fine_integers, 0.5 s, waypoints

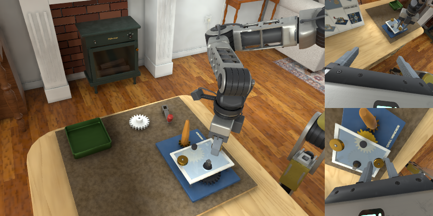R 395 -285 70, 0 0 -100, -92 -38 0, 36. L 354 79 256, 41 -62 -67, -85 -52 -4, 110. Base. Camera 854 -58 601, -55 -53 -64, -72 69 4
39450,-28503,6995,-26090,17449,-36,3624,35377,7861,25559,22326,-12828,10251,11000,0,0,0

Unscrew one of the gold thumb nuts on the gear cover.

39425,-28517,6964,-16352,26805,-51,3624,35383,7858,25590,22326,-12828,10253,11000,-14,0,0
